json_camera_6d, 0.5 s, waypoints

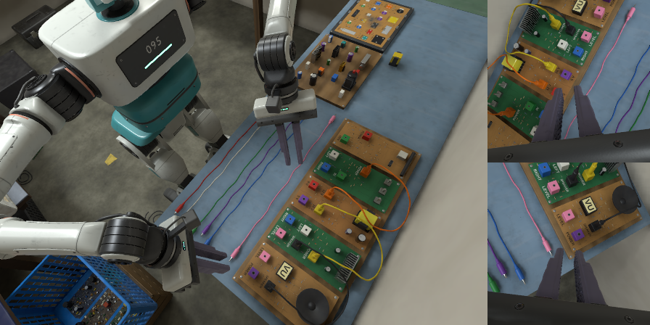R -51 231 596, 52 43 74, 26 74 -62, 18. L 125 -10 644, 25 77 59, -96 12 25, 18. Base. Camera 745, -10 -45 -89
{"right": {"position": [-0.051, 0.231, 0.596], "rotation": [0.810, -0.516, -0.277, 0.262, 0.743, -0.616], "gripper": 0.018}, "left": {"position": [0.125, -0.010, 0.644], "rotation": [-0.123, 0.631, -0.766, -0.961, 0.118, 0.252], "gripper": 0.018}, "base": [0.000, 0.000, 0.000]}

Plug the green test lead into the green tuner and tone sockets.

{"right": {"position": [-0.109, 0.189, 0.639], "rotation": [0.821, -0.495, 0.285, 0.561, 0.606, -0.564], "gripper": 0.018}, "left": {"position": [0.145, -0.148, 0.729], "rotation": [-0.317, 0.899, -0.302, -0.901, -0.186, 0.391], "gripper": 0.018}, "base": [0.000, 0.000, 0.000]}
